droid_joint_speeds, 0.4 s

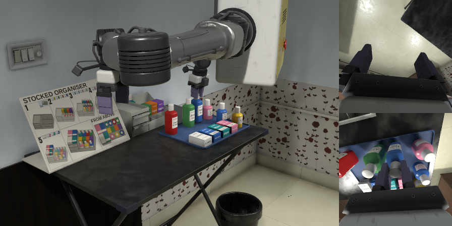R joints 58 89 -100 115 60 -50 61, 318 -503 898, 12 -6 -99, -39 -92 0, 24. L joints 98 81 -101 138 88 -87 57, 330 342 1109, 0 0 -100, 0 -100 0, 94. Torso joints 438. Base. Camera -176 1343 1467, 31 -89 -33, -95 -32 -1

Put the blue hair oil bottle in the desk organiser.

[0.23, 0.21, 0.37, 0.25, 0.39, -0.51, -0.23, 0.79, 0.00, 0.00, 0.00, 0.00, 0.00, 0.00, 0.00, 0.00, 0.000, 0.000, 0.000, 0.000]
